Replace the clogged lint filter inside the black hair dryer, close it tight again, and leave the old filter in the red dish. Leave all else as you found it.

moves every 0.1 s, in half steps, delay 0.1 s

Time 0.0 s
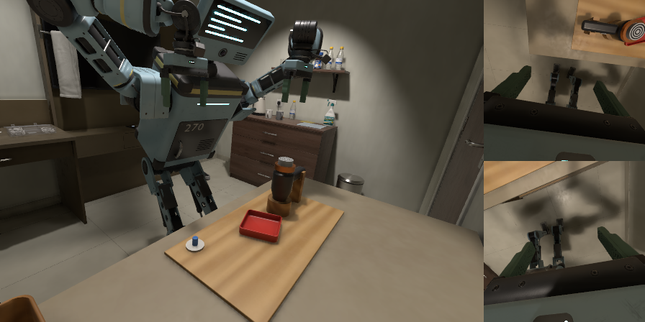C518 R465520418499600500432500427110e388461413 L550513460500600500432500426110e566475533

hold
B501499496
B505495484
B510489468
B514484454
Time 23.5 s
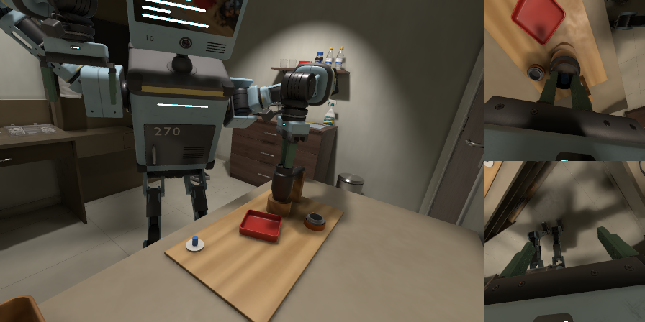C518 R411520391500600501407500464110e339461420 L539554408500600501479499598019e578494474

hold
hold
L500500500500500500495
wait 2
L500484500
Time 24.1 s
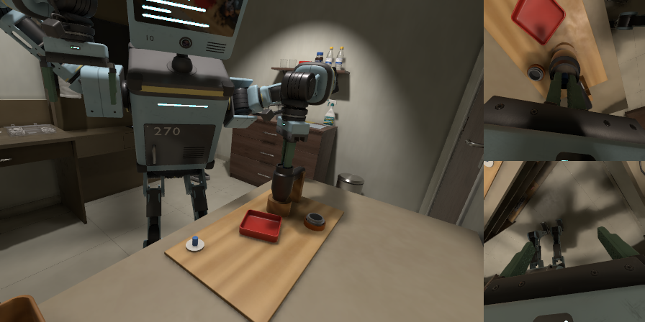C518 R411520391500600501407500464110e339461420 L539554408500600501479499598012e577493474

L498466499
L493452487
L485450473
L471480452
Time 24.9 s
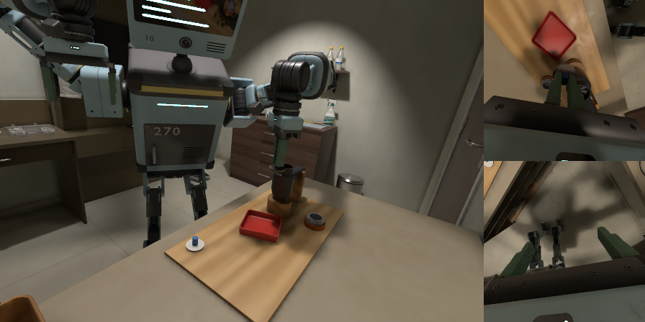C518 R411520391500600501407500464110e339461420 L530551393500600501478499598012e569490460

L473578451e472528447
L480584464e481536459
L488586478498500499500e488536470
L493578489
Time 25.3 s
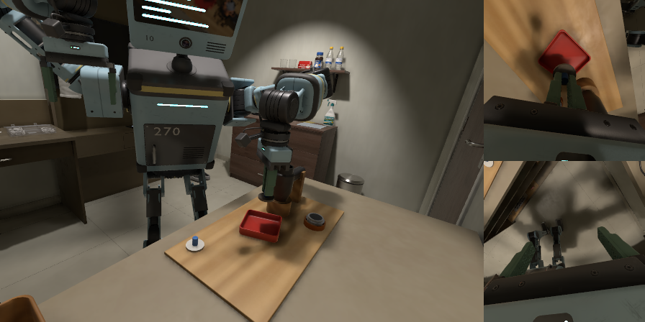C518 R411520391500600501407500464110e339461420 L525568383500600501479499598012e563496448

L499562496
L500534500
L500510500
hold
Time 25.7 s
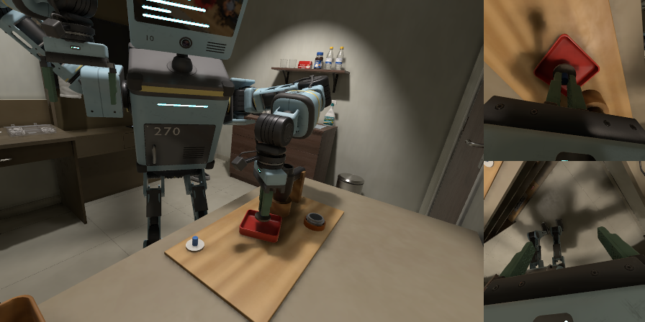C518 R411520391500600501407500464110e339461420 L524579382500600500479500598012e562502445

hold
L500512500
L500524500
L500530500
L500528500
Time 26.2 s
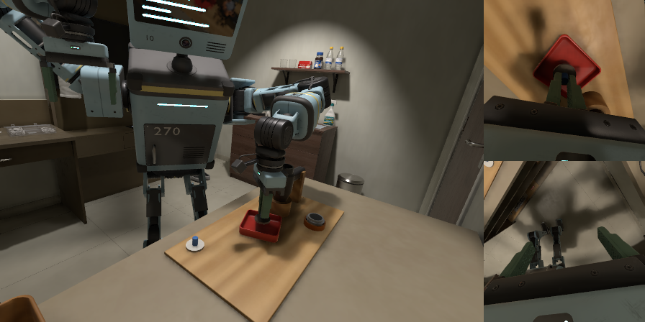C518 R411520391500600501407500464110e339461420 L524582382500600500479500598012e562504445

L502524501
L502518499
L500510500
hold
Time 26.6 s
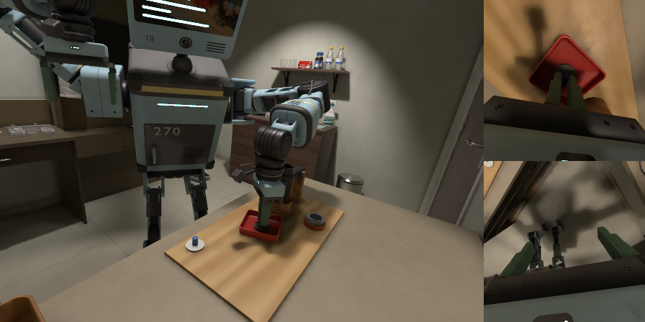C518 R411520391500600501407500464110e339461420 L524587382500600500479500598012e562507444

hold
hold
L500500500500500500514
hold
hold
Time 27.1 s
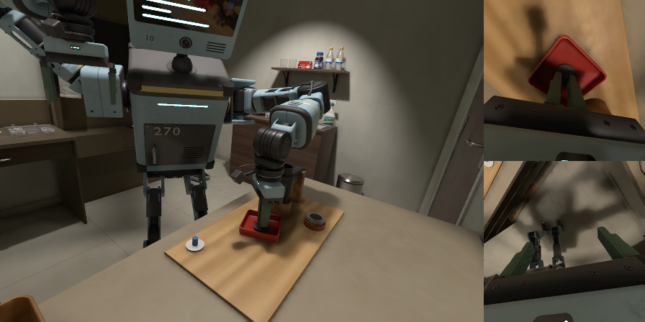C518 R411520391500600501407500464110e339461420 L524587382500600500479500598017e562507444

hold
L500486500
L498464499
L480448489
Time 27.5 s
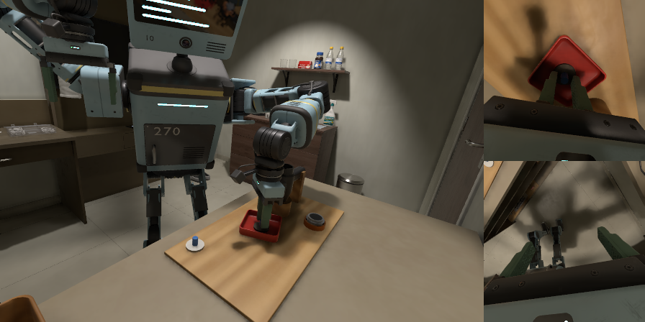C518 R411520391500600501407500464110e339461420 L524586382500600500479500598026e562506444

L452448473
L429454459500500500506
L417468453
L415476452
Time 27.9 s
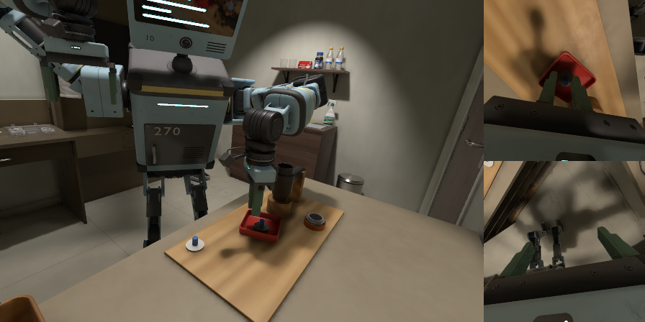C518 R411520391500600501407500464110e339461420 L513575376500600500479500598032e552501437

L413478452e421490452
L416476454e418492455
L415476452
L425494458
